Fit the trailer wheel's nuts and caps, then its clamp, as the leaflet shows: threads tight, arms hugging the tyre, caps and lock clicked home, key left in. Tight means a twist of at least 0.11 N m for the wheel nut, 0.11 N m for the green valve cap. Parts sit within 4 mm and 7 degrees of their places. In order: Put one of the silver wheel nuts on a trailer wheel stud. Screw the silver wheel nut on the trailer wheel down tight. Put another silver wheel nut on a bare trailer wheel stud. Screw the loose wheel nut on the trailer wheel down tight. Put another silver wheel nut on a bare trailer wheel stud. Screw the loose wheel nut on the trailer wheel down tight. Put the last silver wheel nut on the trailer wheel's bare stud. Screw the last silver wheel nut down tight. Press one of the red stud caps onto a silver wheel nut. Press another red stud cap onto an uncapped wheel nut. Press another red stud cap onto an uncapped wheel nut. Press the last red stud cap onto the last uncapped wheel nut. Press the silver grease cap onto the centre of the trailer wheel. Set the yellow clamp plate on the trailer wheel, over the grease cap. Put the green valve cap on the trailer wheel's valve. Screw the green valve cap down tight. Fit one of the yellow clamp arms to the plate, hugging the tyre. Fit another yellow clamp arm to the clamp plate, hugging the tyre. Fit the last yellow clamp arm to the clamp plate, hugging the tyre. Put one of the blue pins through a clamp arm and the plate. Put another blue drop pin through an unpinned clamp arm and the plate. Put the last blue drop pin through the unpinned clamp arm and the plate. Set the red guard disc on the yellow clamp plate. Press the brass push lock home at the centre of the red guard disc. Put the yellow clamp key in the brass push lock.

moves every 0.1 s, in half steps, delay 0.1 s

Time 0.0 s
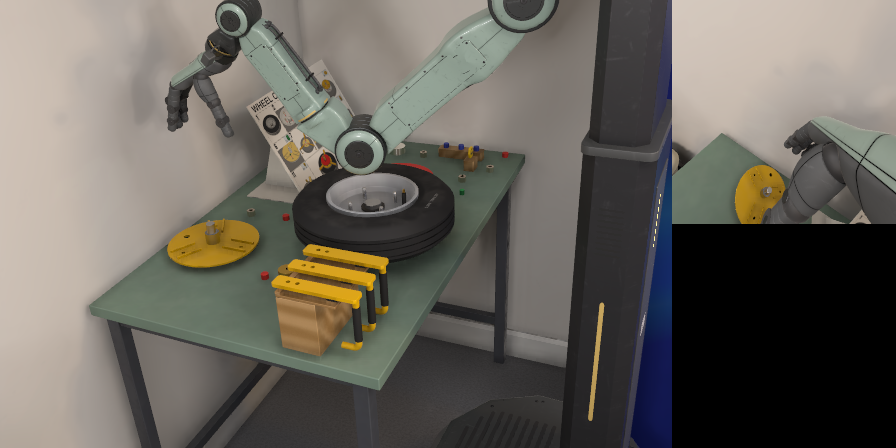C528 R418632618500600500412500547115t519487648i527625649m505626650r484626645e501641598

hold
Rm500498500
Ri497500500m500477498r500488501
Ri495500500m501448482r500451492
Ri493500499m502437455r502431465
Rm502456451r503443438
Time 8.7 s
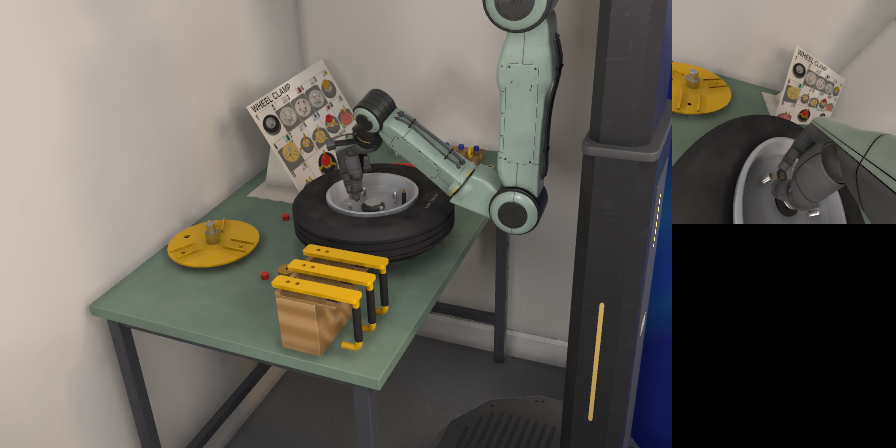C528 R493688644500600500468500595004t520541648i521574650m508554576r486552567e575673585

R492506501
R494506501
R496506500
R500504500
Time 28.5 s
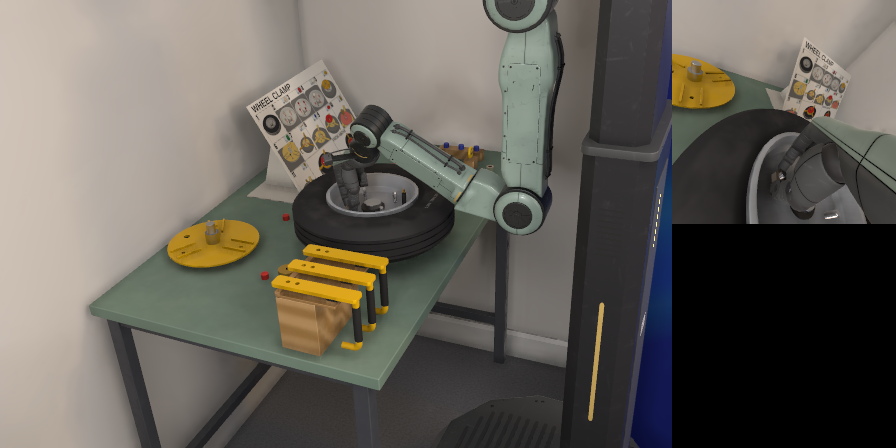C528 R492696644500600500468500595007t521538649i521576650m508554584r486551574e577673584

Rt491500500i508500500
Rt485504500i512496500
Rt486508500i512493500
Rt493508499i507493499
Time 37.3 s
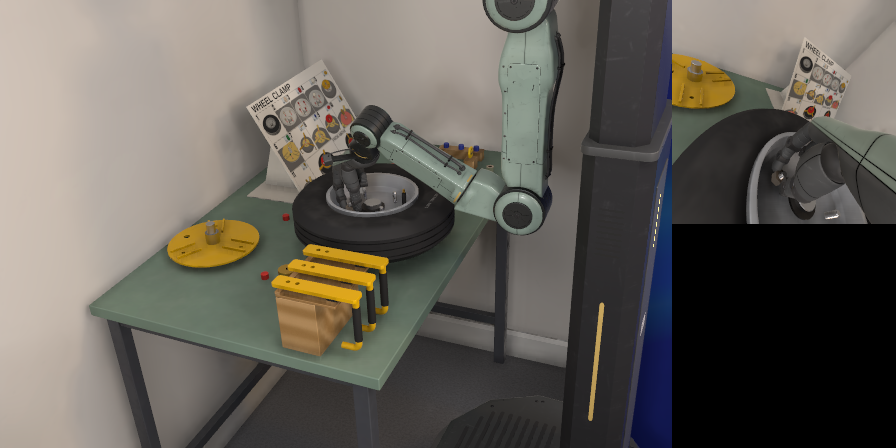C528 R492696644500600500468500595000t508546649i532568650m508554584r486551574e577673584

Rt511507498i495493497
Rt512508497i495492497
Rt511509497i495491497
Rt511511497i496491497
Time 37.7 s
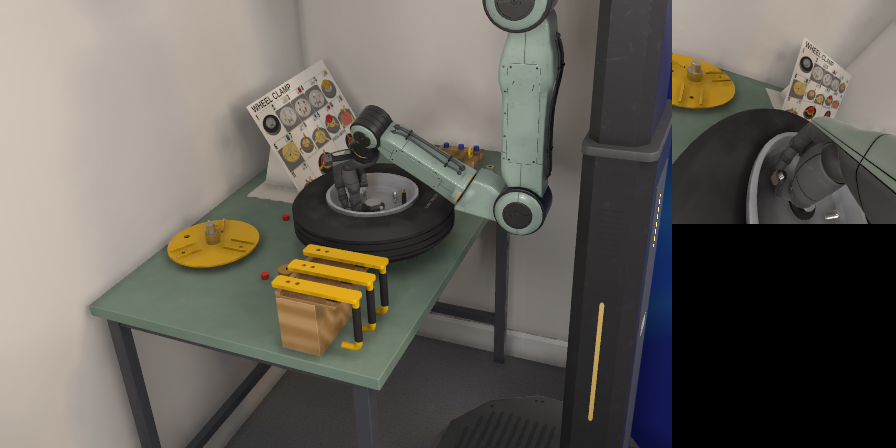C528 R492696644500600500468500595002t513542649i526572650m508554584r486551574e577673584

hold
Rt504500500i498501500
Rt503497500i499503500
Rt502496499i499505499
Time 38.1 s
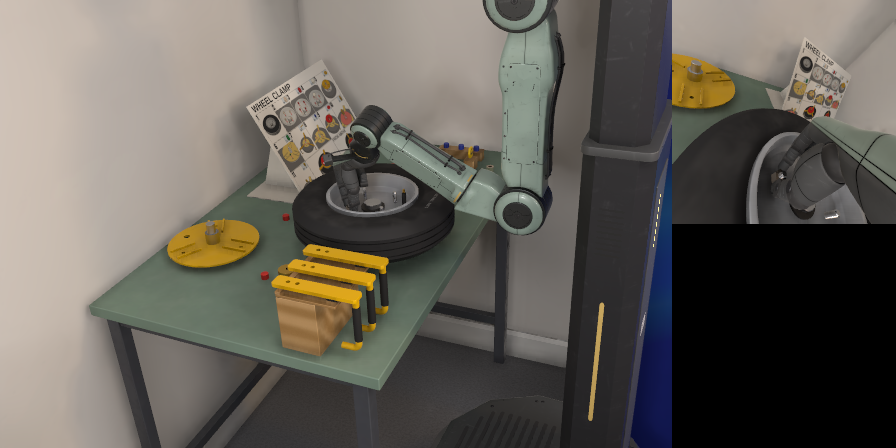C528 R492696644500600500468500595006t520539649i521575651m508554584r486551574e577673584

Rt498497499i502503499
Rt491500500i507501500
Rt486504500i512496500
Rt486508500i512493500
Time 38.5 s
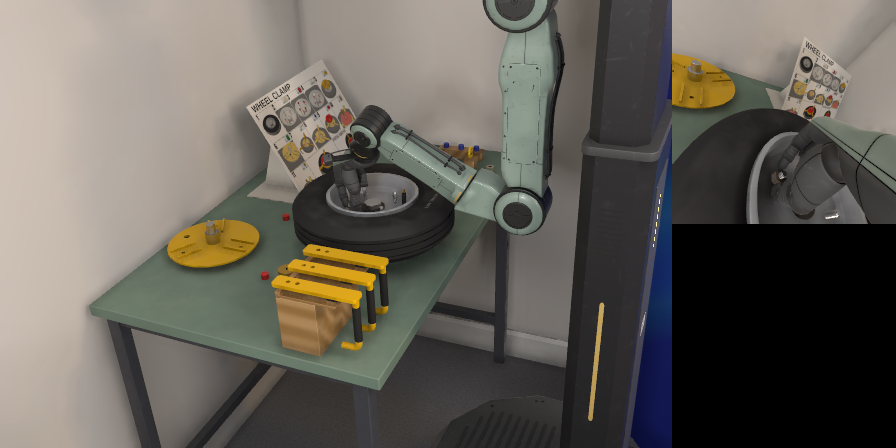C528 R492696644500600500468500595010t514537649i526578650m508554584r486551574e577673584

Rt493508500i507492500
Rt501509499i500491499
Rt508511499i495489498
Rt509510498i494490497
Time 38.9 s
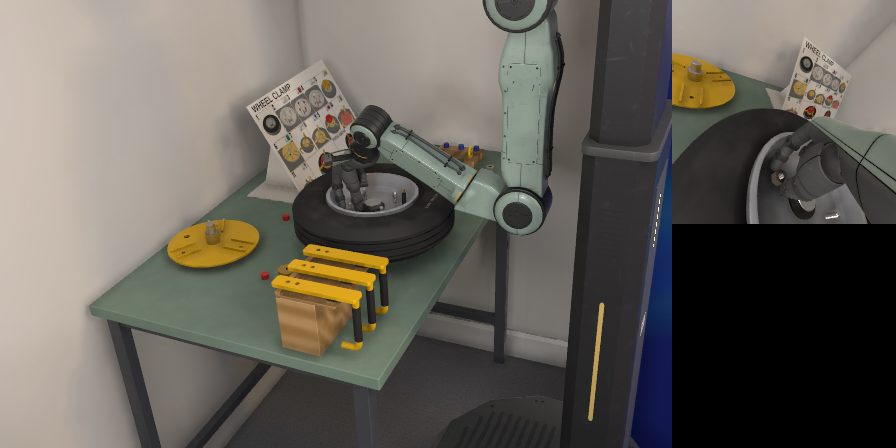C528 R492696644500600500468500595000t506547648i534567650m508554584r486551574e577673584

Rt510506500i496493498
Rt510505499i496494497
Rt511506499i496494497
Rt511507498i495493497
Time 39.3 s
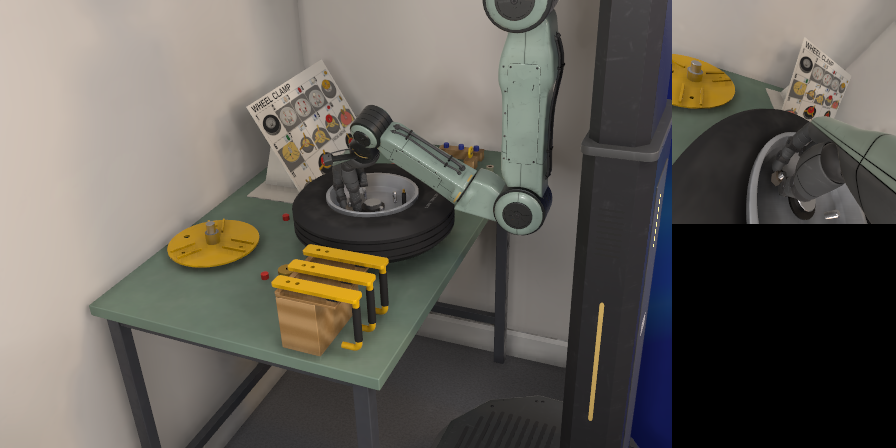C528 R492696644500600500468500595000t509545649i531569650m508554584r486551574e577673584

Rt511508497i495492497
Rt512509497i495492497
Rt511510496i495491496
Rt510511496
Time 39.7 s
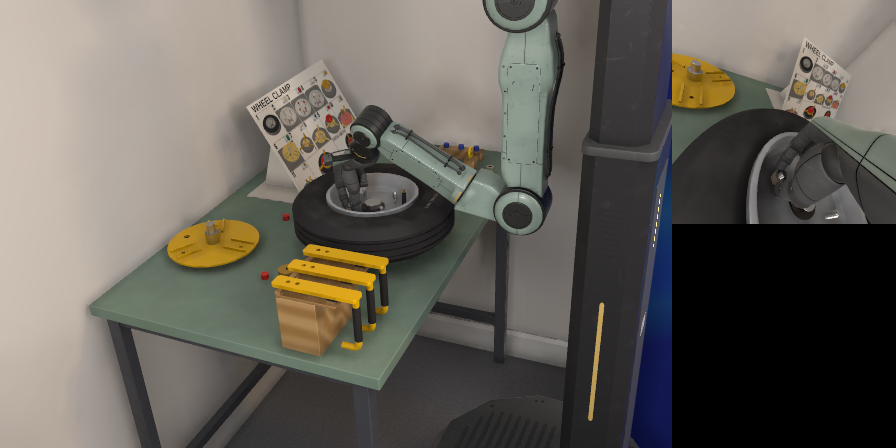C528 R492696644500600500468500595003t515541649i525573650m508554584r486551574e577673584

Rt508512496i499489497
Rt503498500i499502500
Rt502496500i500505500
Rt499496500
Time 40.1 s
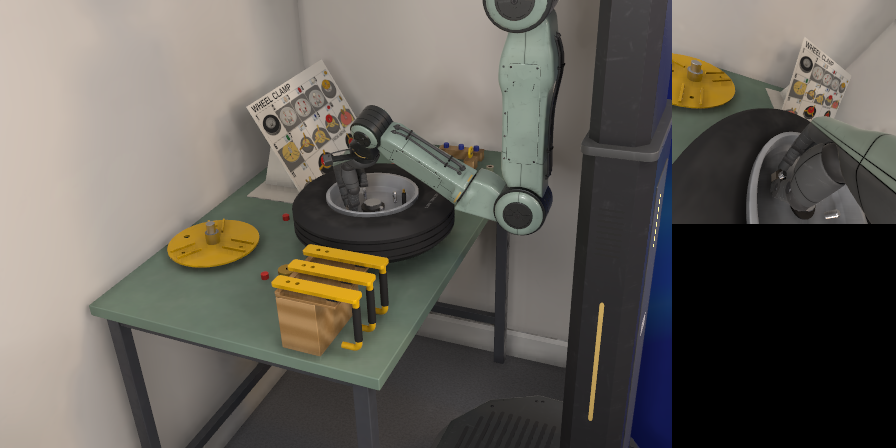C528 R492696644500600500468500595007t521538649i521576650m508554584r486551574e577673584

Rt494498500i505502500
Rt488502500i511498500
Rt485507500i513494500
Rt489508500i509492500
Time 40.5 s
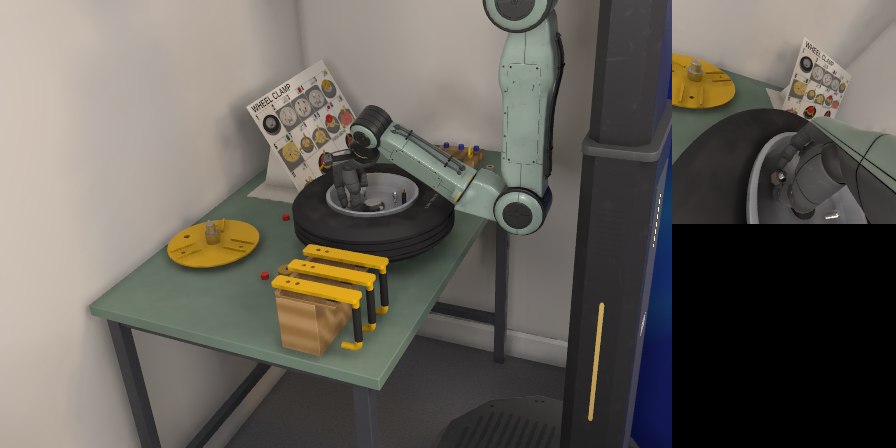C528 R492696644500600500468500595007t509539649i532575650m508554584r486551574e577673584

Rt498509499i503492499
Rt506510499i497490498
Rt509511498i494489497
Rt510506500i495493498
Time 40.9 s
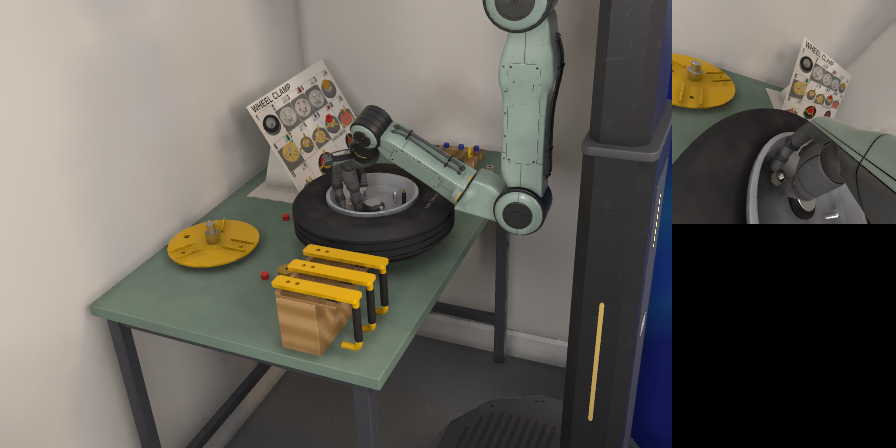C528 R492696644500600500468500595000t507547649i534567650m508554584r486551574e577673584

Ri496494498
R500502500t510506499i496494497
Rt511507498i496493497
Rt512507497i495493497
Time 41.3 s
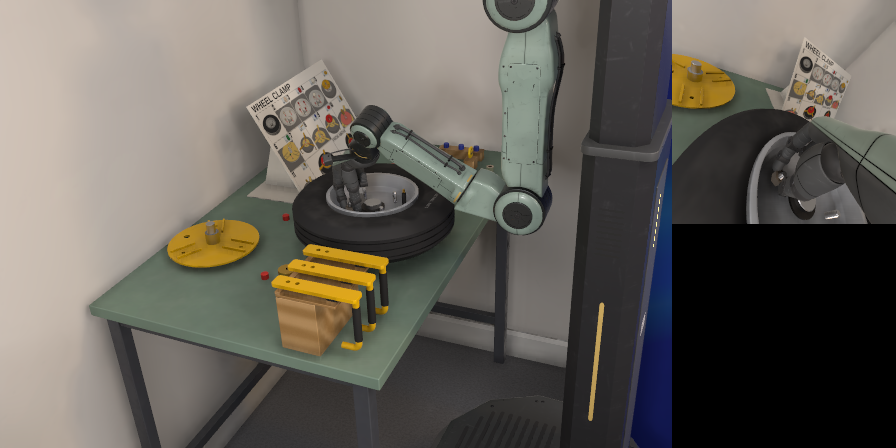C528 R492696644500600500468500595000t509545649i530570650m508554584r486551574e577673584

Rt512508497i495492497
Rt512509497i495491497
Rt511511496i496490496
hold
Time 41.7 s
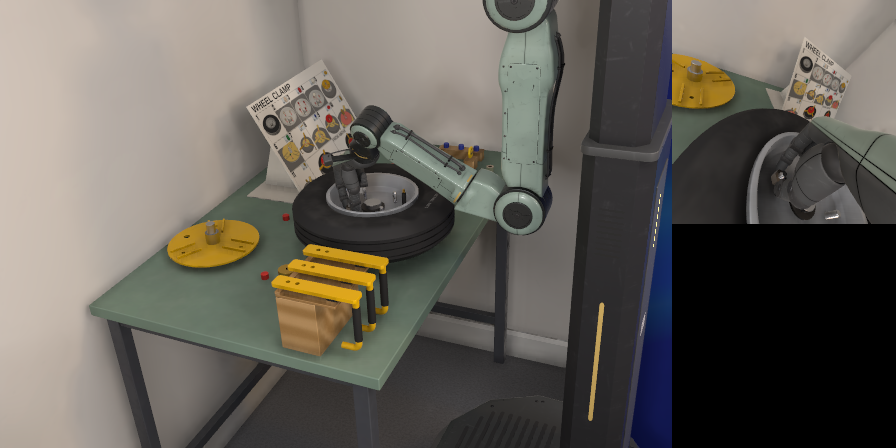C528 R492696644500600500468500595004t517540649i523573650m508554584r486551574e577673584

Rt504500500i498501500
Rt502497500i499504500
Rt501496500i499505500
Rt497497500i503503500
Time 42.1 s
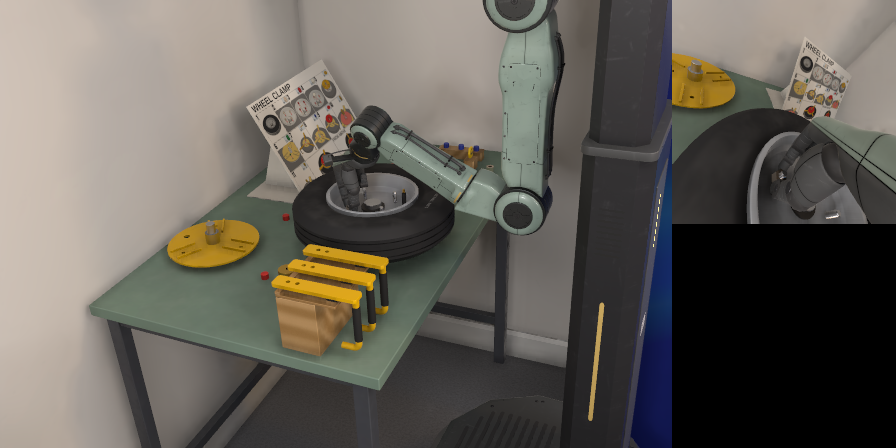C528 R492696644500600500468500595007t520538649i521576650m508554584r486551574e578673584

Rt490500500i509500500
Rt486505500i513495500
Rt487508500i512492500
Rt494509499i505492499
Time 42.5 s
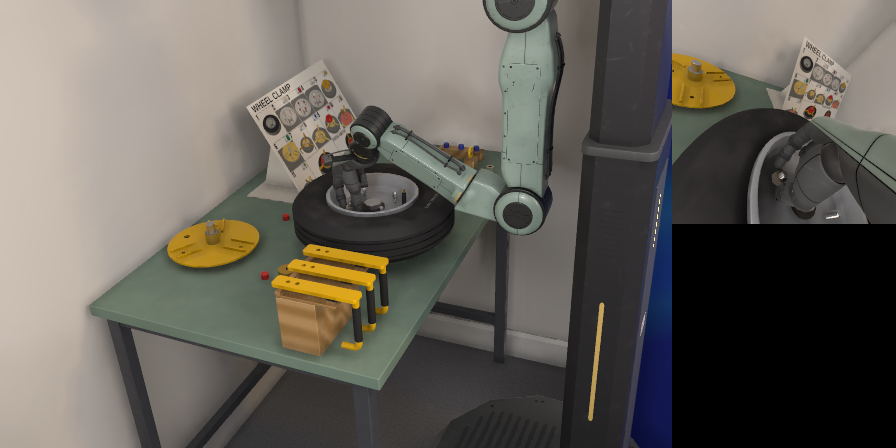C528 R492696644500600500468500595006t508539649i533575651m508554584r486551574e577673584

Rt503510499i498491498
Rt509511498i495489497
Rt510506500i495492498
Rt510505499i496494498
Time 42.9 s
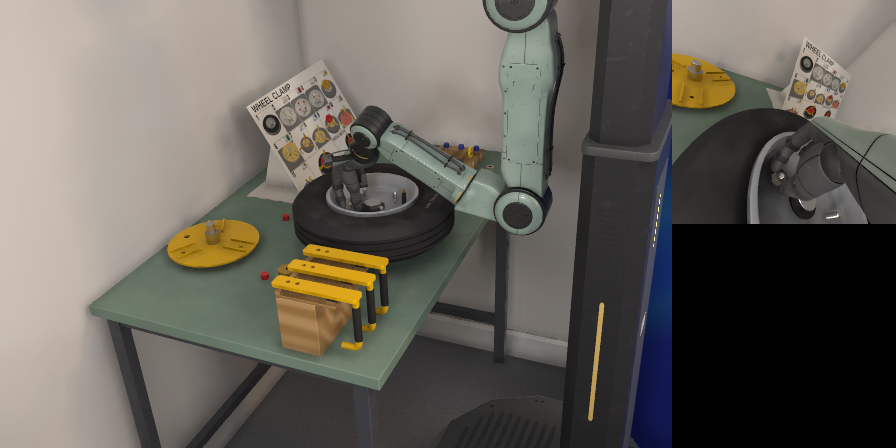C528 R492696644500600500468500595000t507547648i534567650m508554584r486551574e577673584

Ri496494497
Rt510506498i495494497
Rt511507498i495493497
Rt512508497i495493497
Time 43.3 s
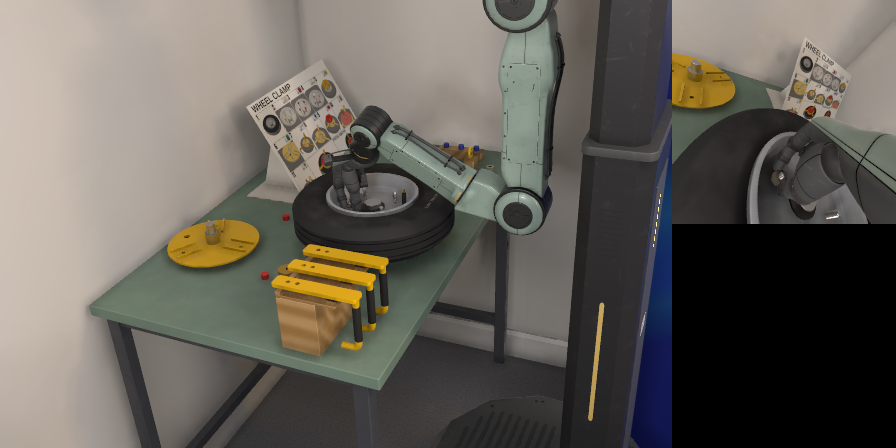C528 R492696644500600500468500595000t510544649i529570650m508554584r486551574e578673584

Rt511509497i495492497
Rt511510497i496491497
hold
Rt505500500i498501500
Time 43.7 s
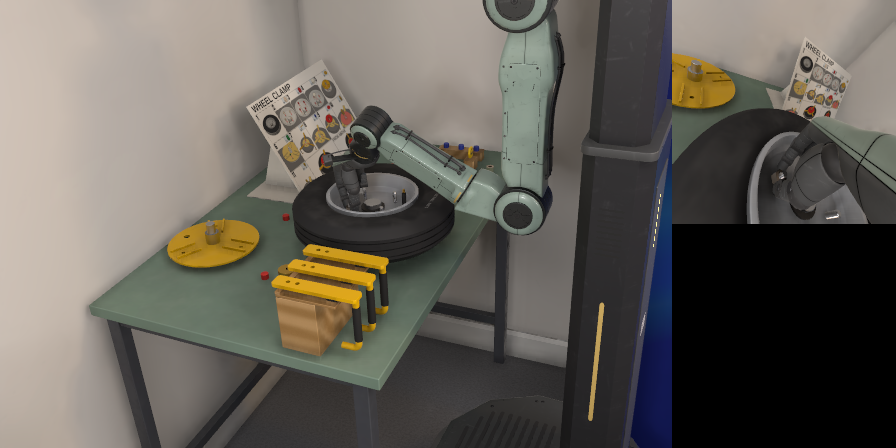C528 R492696644500600500468500595004t518540649i522573650m508554584r486551574e578673584

Rt503498500i498503500
Rt502496499i499505499
Rt499497499i501503499
Rt492499500i506501500
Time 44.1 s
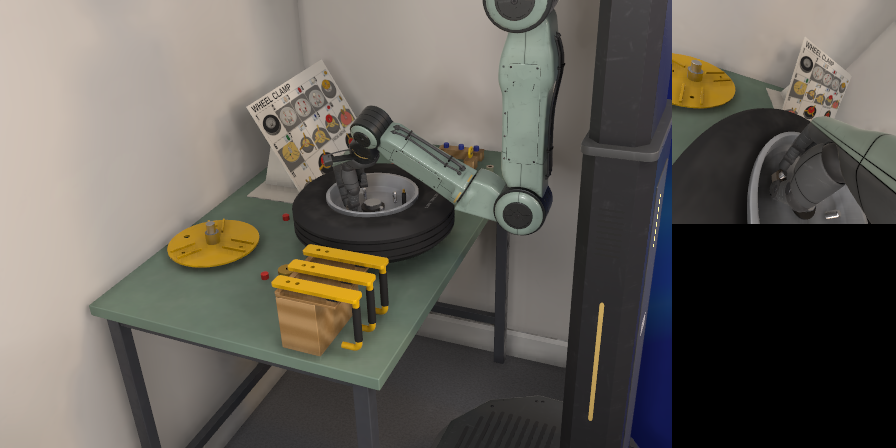C528 R492696644500600500468500595009t521538649i521577650m508554584r486551574e578673584

Rt486503500i511497500
Rt486507500i513493500
Rt491508500i508492500
Rt500509499i501492499
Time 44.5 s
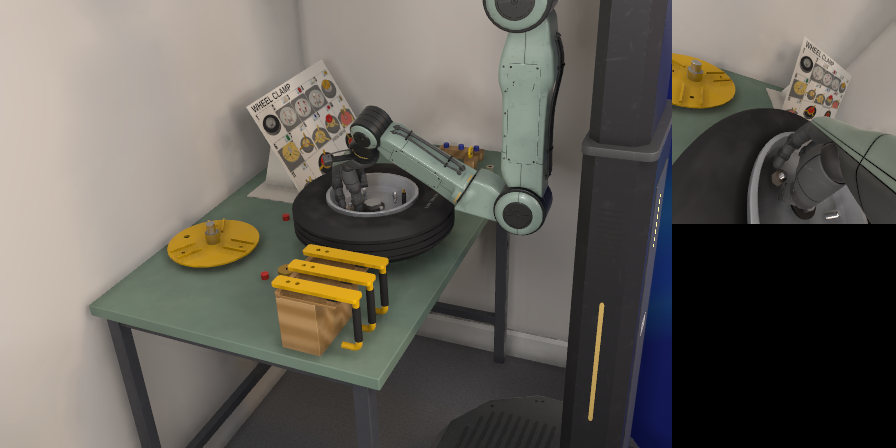C528 R492696644500600500468500595003t506541649i535573650m508554584r486551574e577673584

Rt507511499i496490498
Rt510511498i495489497
Rt510506500i496493498
Ri496494498
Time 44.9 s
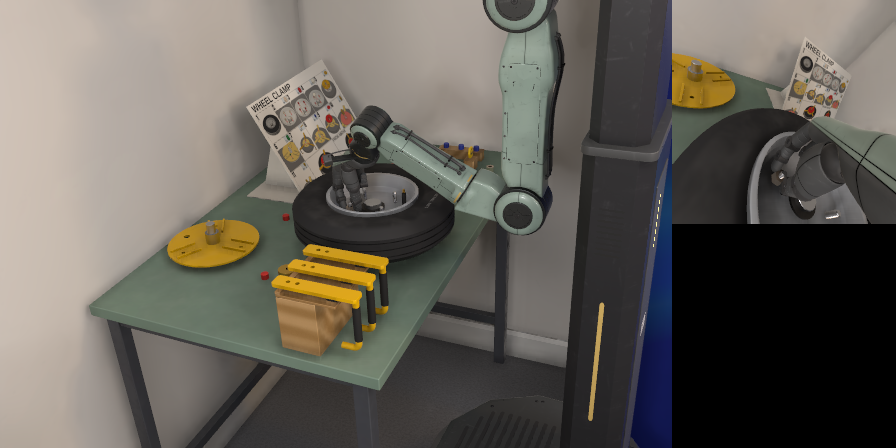C528 R492696644500600500468500595000t507547648i533567650m508554584r486551574e577673584

Rt510506499i495494497
Rt511507498i495493497
Rt512507497i495493497
Rt512508497i495492497
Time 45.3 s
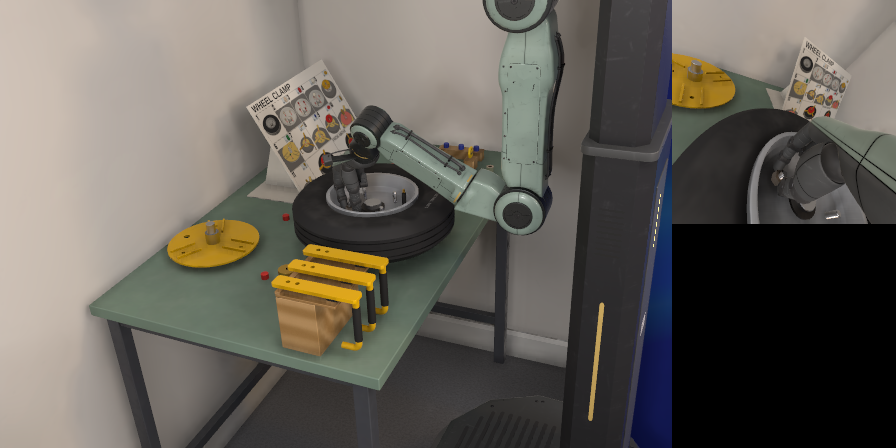C528 R492696644500600500468500595000t510544649i529571650m508554584r486551574e577673584

Rt511510496i495491496
Rt510511496
Rt509512496i499490497
Rt504499500i499502500
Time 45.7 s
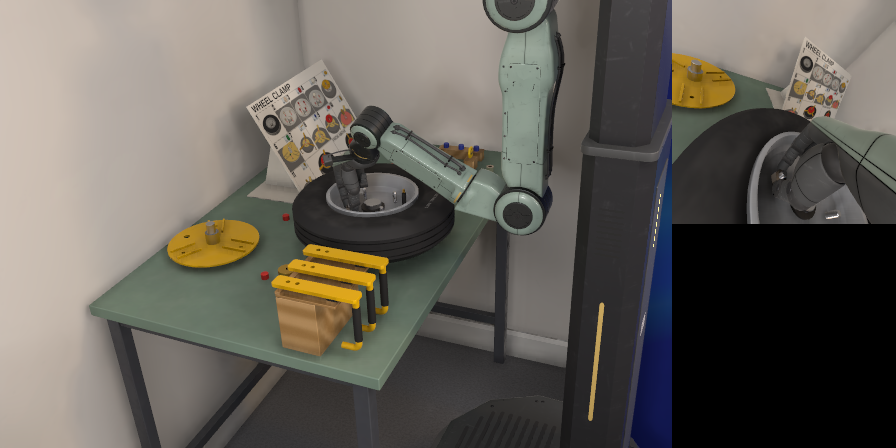C528 R492696644500600500468500595004t518541649i522573650m508554584r486551574e578673584

Rt502496500i498505500
Rt500496500
Rt495498500i504502500
Rt489501500i510498500
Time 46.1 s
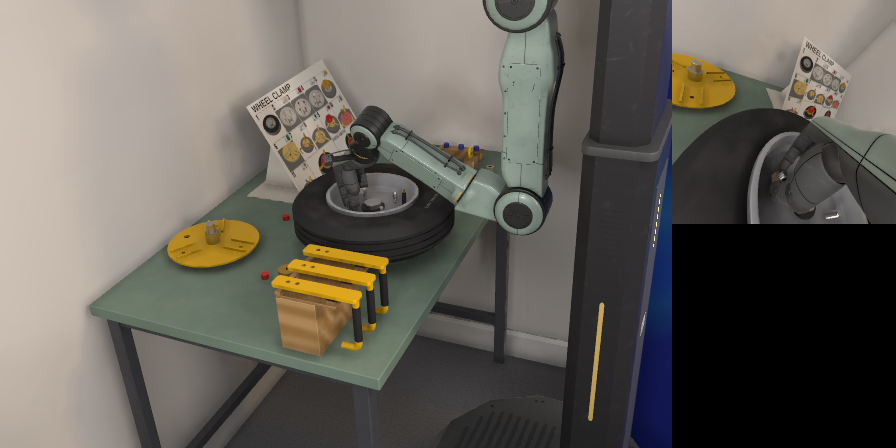C528 R492696644500600500468500595010t520537649i521578650m508554584r486551574e578673584

Rt485506500i513494500
Rt488508500i511493500
Rt496509499i504492499
Rt505510499i498491498
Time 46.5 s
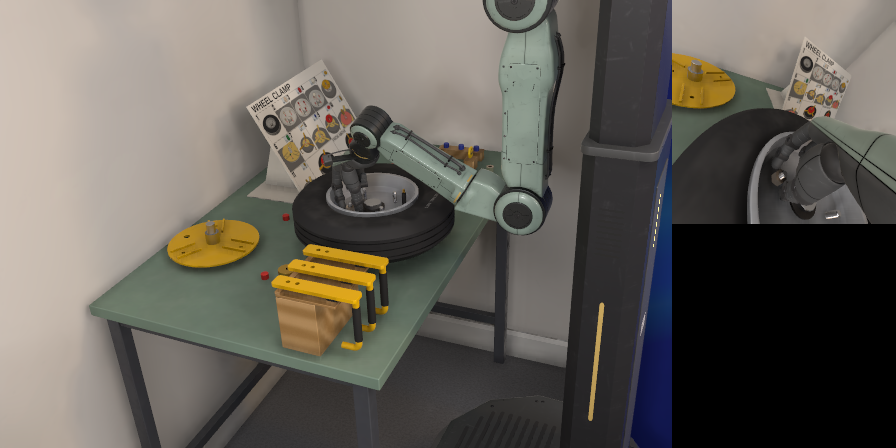C528 R492696644500600500468500595000t504544649i536570650m508554584r486551574e577673584

Rt509511499i494489497
Rt510506500i495493498
hold
Rt510506499i496494498
